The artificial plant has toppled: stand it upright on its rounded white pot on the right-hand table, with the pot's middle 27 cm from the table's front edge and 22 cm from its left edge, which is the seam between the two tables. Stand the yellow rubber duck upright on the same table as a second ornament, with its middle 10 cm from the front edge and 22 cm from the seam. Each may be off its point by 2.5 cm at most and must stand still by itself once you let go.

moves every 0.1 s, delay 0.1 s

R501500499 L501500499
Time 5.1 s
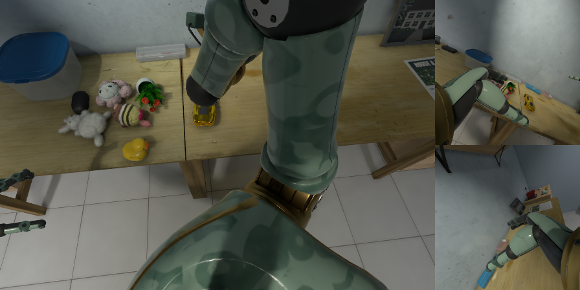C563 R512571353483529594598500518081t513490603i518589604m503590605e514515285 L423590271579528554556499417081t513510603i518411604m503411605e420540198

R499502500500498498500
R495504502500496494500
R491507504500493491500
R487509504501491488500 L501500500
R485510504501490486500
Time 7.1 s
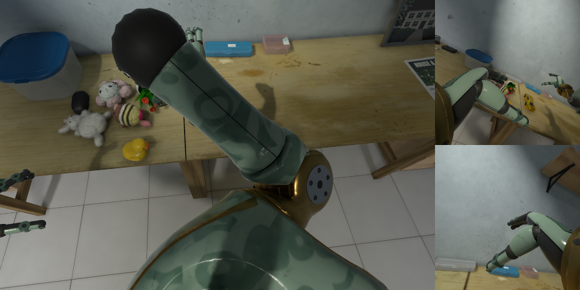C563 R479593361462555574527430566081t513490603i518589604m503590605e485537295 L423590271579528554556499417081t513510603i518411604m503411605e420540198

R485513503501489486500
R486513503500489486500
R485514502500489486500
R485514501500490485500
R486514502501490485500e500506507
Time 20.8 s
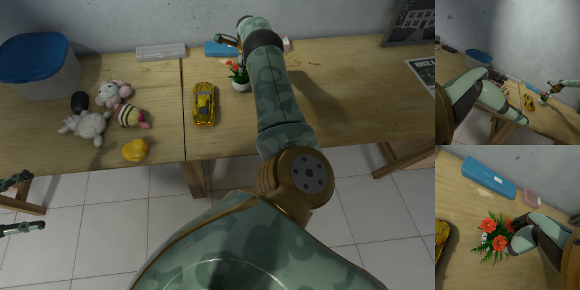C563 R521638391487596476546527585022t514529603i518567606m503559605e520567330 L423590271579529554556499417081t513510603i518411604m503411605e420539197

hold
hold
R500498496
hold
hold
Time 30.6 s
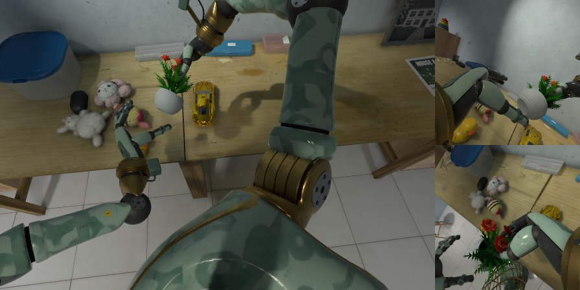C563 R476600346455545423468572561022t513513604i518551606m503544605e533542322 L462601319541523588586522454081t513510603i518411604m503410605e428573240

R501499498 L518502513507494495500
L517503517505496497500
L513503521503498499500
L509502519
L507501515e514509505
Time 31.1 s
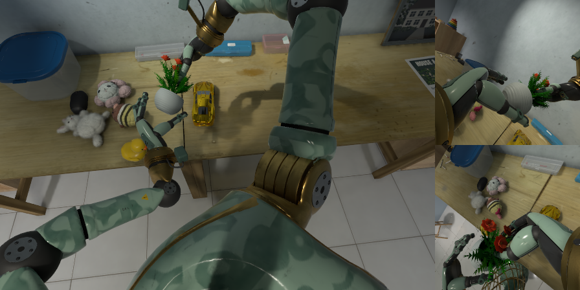C563 R475600346455545423468572561022t513513604i518551606m503544605e533542322 L469602328534512593591520464081t513510603i518411604m503410605e439581248

L505501511e512513503
L502501506e509510502
L501500502
hold
hold
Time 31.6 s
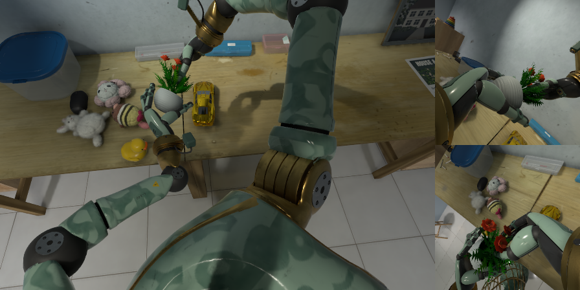C563 R475600346455545423468572561022t513513604i518551606m503544605e533542322 L472603335534511593591520464081t513510603i518411604m503410605e444585249

Lt500496501i500504501m500504500
Lm500505500
Lt500496501i500506501m500505500
Lt500493500i500506500m500505500
Lt500494500m500505500
Lt500495500i500504500m500505500
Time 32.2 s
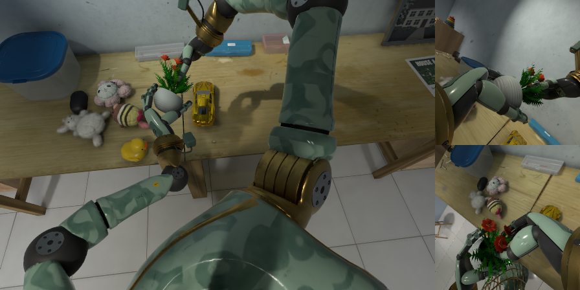C563 R475600346455545423468572561022t513513604i518551606m503544605e533542322 L472603335534511593591520464075t513505605i518418606m503416605e444585249

Lt500495500i500505500m500505500
Lt500494500i500505500m500505500
Lt500499500i500504500m500505500
Li500505500m500505500
Li500505500m500505500
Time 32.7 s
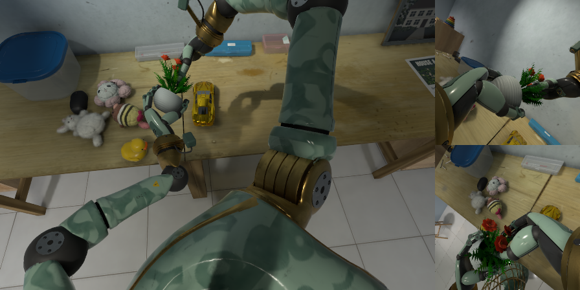C563 R475600346455545423468572561022t513513604i518551606m503544605e533542322 L472603335534511593591520464061t513498604i518425605m504424605e444585249

Li501500500m500505500
Li500499500m500505500
Lt500492501i500504500m500502500
Lt500476499i499515499m500506499
Lt501463495i499523497m500511498
Rt498508499i500492497m500498499 Lt502462492i499526495m500514497
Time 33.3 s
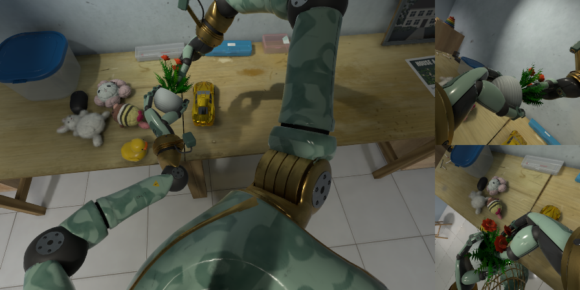C563 R475600346455545423468572561022t513513604i518551606m503544605e533542322 L472603335534511593591520464056t513496605i518428605m504428605e444585249

Lt502463491i499529494m500517496
Lt502465492
Rt498510499
Rt499511499m500497499
Rt499509499i499494498m500498499
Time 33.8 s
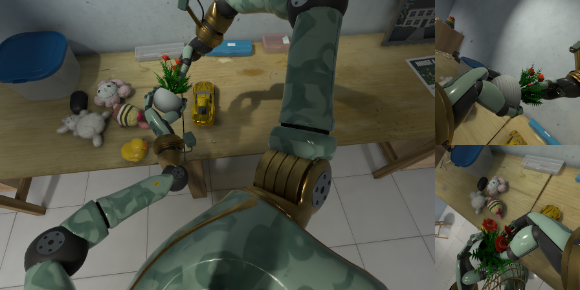C563 R475600346455545423468572561022t513513604i518550605m503543605e533542322 L472603336534511593591520464050t513492604i517429605m503430605e445585249

Rt500503500i500498500m500499500
Rt500498500i500503501m500501500
Rt500497500i500504500m500502500
Rt500496500i500505500m500504500
Rt500495500i500505500m500505500
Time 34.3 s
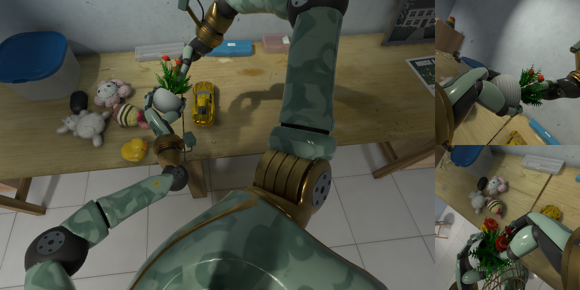C563 R475600345455545423468572561024t513511605i518551605m503544605e533542322 L472603336534511593591520464046t514490604i517430605m502432605e445585249

Rt499489499i500516500m500518500
Rt499488499m500521500
hold
Rt500492499m501509500
Rt500492499 Lt500467492m501511497
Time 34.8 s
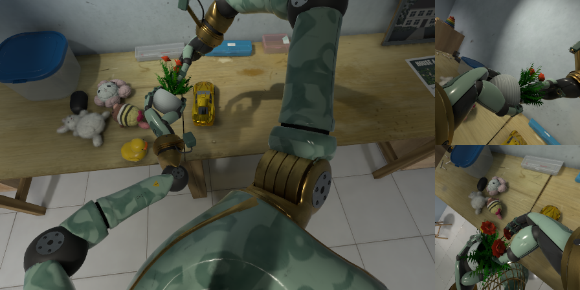C563 R475600346455545423468572561049t513504604i518567605m503565605e533542322 L472603335534511593591520464045t514490604i517431605m503433605e444585249

R502498498
R503497499m500501500
R504496500t499492500
R505496500
R505495500
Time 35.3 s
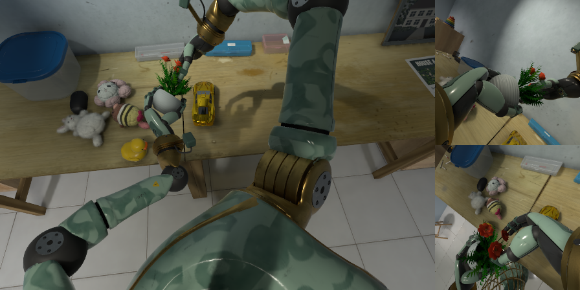C563 R476599347455545423468572561054t513502604i518568605m504568605e533542322 L472603335534511593591520464046t513491604i517432605m503433605e444585249

R504495501
R504495501t500498499
R505496501t500506500
Rt500510500
Rt501511500
